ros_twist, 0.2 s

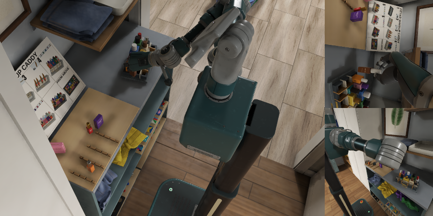R 435 -286 192, 48 -50 -72, 74 67 2, 8, tips 15 37 124, 24 60 125, 6 58 125, -10 42 56, -22 42 51. Base. Camera 42 571 1321, 15 -52 -84, -93 -36 6

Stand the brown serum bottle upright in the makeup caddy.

twist: {linear: {x: 0.013, y: -0.157, z: -0.002}, angular: {x: 0.07, y: 0.02, z: 0.69}}
gripper: {position: 0.000}
thumb: {thumb_x: 0.000, thumb_y: 0.000, thumb_z: 0.000}
index: {index_x: 0.000, index_y: 0.000, index_z: 0.000}
middle: {middle_x: 0.000, middle_y: 0.000, middle_z: 0.000}
ring: {ring_x: 0.000, ring_y: 0.000, ring_z: 0.000}
little: {little_x: 0.000, little_y: 0.000, little_z: 0.000}
cmd_vel: {linear: {x: 0.000, y: 0.000}, angular: {z: 0.00}}
